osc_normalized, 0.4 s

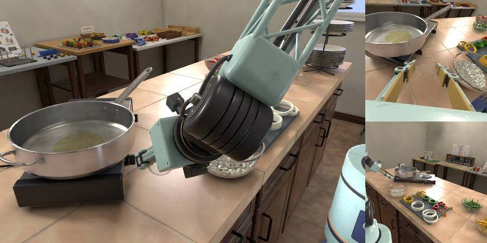R 569 -483 125, -39 -67 -63, -87 50 0, 71. Base. Camera 1004 -106 493, -73 -53 -43, -59 81 0

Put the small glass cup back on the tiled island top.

[-0.028, 0.069, -0.406, 0.000, 0.000, 0.000, 0.37, 0.000, 0.000, 0.000]
